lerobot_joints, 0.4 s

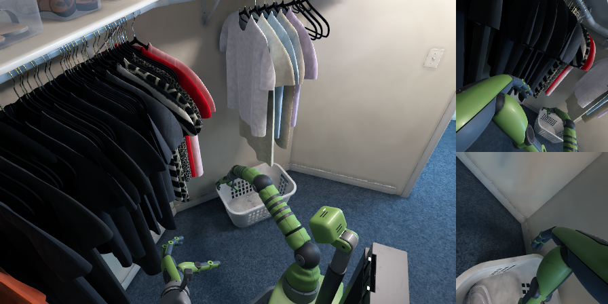R joints 28 54 -26 62 43 30 -84, 674 -716 404, -8 -22 -97, 99 12 -11, 118, tips 15 -28 141, 23 110 144, 6 111 144. L joints -65 -17 -28 73 5 76 40, 361 164 1191, -17 -83 -53, -98 19 2, 118, tips 15 27 141, 23 -110 144, 6 -110 144. Torso joints 63. Camera 78 513 1948, 32 -68 -66, -92 -38 -5
{"right_j1.pos": 27.9, "right_j2.pos": 53.9, "right_j3.pos": -25.5, "right_j4.pos": 61.9, "right_j5.pos": 42.8, "right_j6.pos": 30.1, "right_j7.pos": -83.9, "right_grip.pos": 100, "right_thumb_x.pos": 15.3, "right_thumb_y.pos": -27.8, "right_thumb_z.pos": 140.8, "right_index_x.pos": 23.2, "right_index_y.pos": 110.5, "right_index_z.pos": 144.0, "right_middle_x.pos": 5.9, "right_middle_y.pos": 110.5, "right_middle_z.pos": 144.2, "left_j1.pos": -65.2, "left_j2.pos": -17.3, "left_j3.pos": -28.1, "left_j4.pos": 73.4, "left_j5.pos": 4.6, "left_j6.pos": 75.8, "left_j7.pos": 40.3, "left_grip.pos": 100, "left_thumb_x.pos": 15.1, "left_thumb_y.pos": 27.5, "left_thumb_z.pos": 140.9, "left_index_x.pos": 23.2, "left_index_y.pos": -110.2, "left_index_z.pos": 143.8, "left_middle_x.pos": 6.1, "left_middle_y.pos": -110.3, "left_middle_z.pos": 143.7, "t1.pos": 63.1}

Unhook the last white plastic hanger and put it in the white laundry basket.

{"right_j1.pos": 27.1, "right_j2.pos": 49.4, "right_j3.pos": -23.8, "right_j4.pos": 64.4, "right_j5.pos": 43.1, "right_j6.pos": 31.4, "right_j7.pos": -83.6, "right_grip.pos": 100, "right_thumb_x.pos": 15.6, "right_thumb_y.pos": -27.4, "right_thumb_z.pos": 141.4, "right_index_x.pos": 23.1, "right_index_y.pos": 110.2, "right_index_z.pos": 144.0, "right_middle_x.pos": 5.9, "right_middle_y.pos": 110.3, "right_middle_z.pos": 144.1, "left_j1.pos": -65.2, "left_j2.pos": -17.3, "left_j3.pos": -28.1, "left_j4.pos": 73.4, "left_j5.pos": 4.6, "left_j6.pos": 75.8, "left_j7.pos": 40.3, "left_grip.pos": 100, "left_thumb_x.pos": 15.1, "left_thumb_y.pos": 27.5, "left_thumb_z.pos": 140.9, "left_index_x.pos": 23.2, "left_index_y.pos": -110.2, "left_index_z.pos": 143.8, "left_middle_x.pos": 6.1, "left_middle_y.pos": -110.3, "left_middle_z.pos": 143.7, "t1.pos": 63.1}
